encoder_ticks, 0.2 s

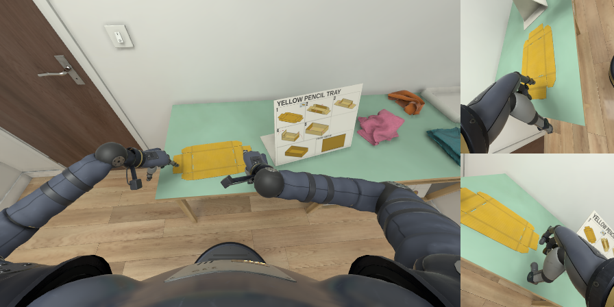R joints 43 36 -79 129 3 -88 78, 430 -63 128, 17 3 -99, 98 10 17, 29, tips 16 16 107, 16 77 108, 6 44 74, -10 40 66, -21 39 60. L joints 12 59 -29 117 59 -59 -20, 442 268 93, 6 16 -98, -59 80 10, 72, tips 15 12 123, 16 -106 124, 6 -43 75, -10 -40 66, -22 -39 60. Torso joints 753. Base. Head 0 55. Camera 122 0 674, 57 0 -82, 0 -100 0
2532,2453,1144,3514,2079,1042,2932,29,16,16,107,16,77,108,6,44,74,-10,40,66,-21,39,60,2182,2721,1715,3374,2714,1381,1822,72,15,12,123,16,-106,124,6,-43,75,-10,-40,66,-22,-39,60,753,0,0,2048,2048,2674

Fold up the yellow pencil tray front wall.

2495,2384,1074,3488,1956,1027,2962,29,16,16,106,16,77,108,6,43,74,-10,40,67,-21,39,60,2314,2625,1660,3254,2793,1316,1687,72,15,12,123,16,-106,124,6,-43,75,-10,-40,66,-22,-39,60,755,0,0,2048,2047,2673
